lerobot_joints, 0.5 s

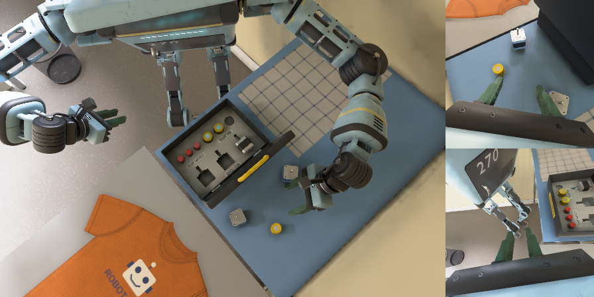R joints 116 63 -82 121 -46 85 -77, 332 -189 985, -49 49 -72, 70 71 1, 25. L joints 88 52 -55 83 -79 76 -73, 590 275 877, 13 -59 -79, -98 3 -18, 68. Torso joints 380. Base. Camera 751 135 1829, -33 -4 -94, 8 99 -7
{"right_j1.pos": 115.6, "right_j2.pos": 63.0, "right_j3.pos": -81.6, "right_j4.pos": 121.2, "right_j5.pos": -45.9, "right_j6.pos": 84.8, "right_j7.pos": -77.2, "right_grip.pos": 22, "left_j1.pos": 88.5, "left_j2.pos": 51.5, "left_j3.pos": -54.6, "left_j4.pos": 82.6, "left_j5.pos": -79.3, "left_j6.pos": 75.6, "left_j7.pos": -73.3, "left_grip.pos": 61, "t1.pos": 380.4, "forward.pos": 0.0, "left.pos": 0.0, "turn_left.pos": 0.0}

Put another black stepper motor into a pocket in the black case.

{"right_j1.pos": 115.6, "right_j2.pos": 63.0, "right_j3.pos": -81.5, "right_j4.pos": 121.2, "right_j5.pos": -45.9, "right_j6.pos": 84.9, "right_j7.pos": -77.1, "right_grip.pos": 22, "left_j1.pos": 79.8, "left_j2.pos": 42.8, "left_j3.pos": -50.8, "left_j4.pos": 85.6, "left_j5.pos": -74.9, "left_j6.pos": 53.4, "left_j7.pos": -54.4, "left_grip.pos": 61, "t1.pos": 380.0, "forward.pos": 0.0, "left.pos": -0.2, "turn_left.pos": 0.0}
